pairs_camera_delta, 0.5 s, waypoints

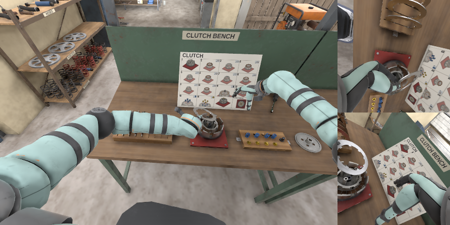R 350 -53 703, 1 67 74, -39 -68 62, 81, tips 13 -10 103, 18 89 104, 3 90 105. L 151 23 692, 56 -52 64, 6 -75 -66, 0, tips 13 -36 104, 14 -46 105, 6 -38 52. Base. Head 11 47. Camera 703, 0 -67 -74

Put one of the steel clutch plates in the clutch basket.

R: position x=+0 y=+0 z=+0 thumb thumb_x=+0 thumb_y=+0 thumb_z=+0 index index_x=+0 index_y=+0 index_z=+0 middle middle_x=+0 middle_y=+0 middle_z=+0 | L: position x=+25 y=+26 z=+23 rotation rx=+7.3 ry=+13.6 rz=+6.0 grip=+1 thumb thumb_x=+1 thumb_y=-9 thumb_z=-3 index index_x=+1 index_y=+9 index_z=-3 middle middle_x=+0 middle_y=+0 middle_z=+0 | base forward=+0 left=+0 turn_left=+0.0 | head pan=+0.0 tilt=-0.1
